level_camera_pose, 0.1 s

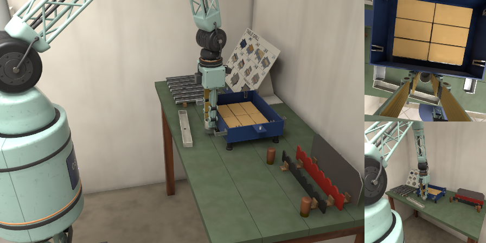R 94 725 1309, 0 100 0, 23 0 -97, 40. Base. Camera 795, -1 49 87, 100 3 0
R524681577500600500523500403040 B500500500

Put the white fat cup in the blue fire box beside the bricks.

R524682577500600500523500403050
